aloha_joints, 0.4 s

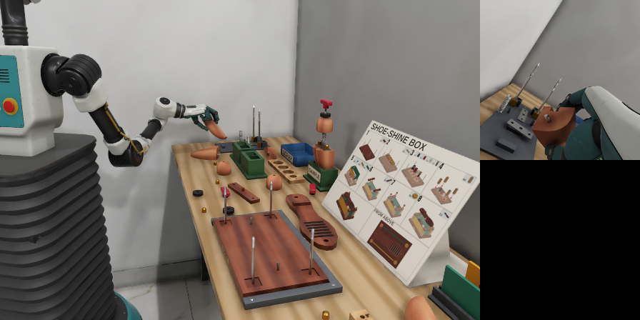R joints 29 6 82 -60 -68 69, 590 -422 129, 32 -52 -79, 32 -73 60, 36, tips 15 21 124, 23 72 125, 6 72 125, -10 42 56, -22 42 51. Torso joints 274. Base. Camera -1002 -863 536, 93 18 -33, 19 -98 -1
[0.510, 0.108, 1.436, -1.040, -1.192, 1.209, 0.38, 0.015, 0.021, 0.124, 0.023, 0.072, 0.125, 0.006, 0.072, 0.125, -0.010, 0.042, 0.056, -0.022, 0.042, 0.051, 0.274, 0.000, 0.000, 0.000]

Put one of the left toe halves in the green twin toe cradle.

[0.574, 0.182, 1.373, -1.092, -1.411, 1.695, 0.22, 0.018, 0.053, 0.113, 0.022, 0.054, 0.120, 0.005, 0.055, 0.119, -0.010, 0.042, 0.056, -0.022, 0.042, 0.051, 0.274, 0.000, 0.000, 0.001]
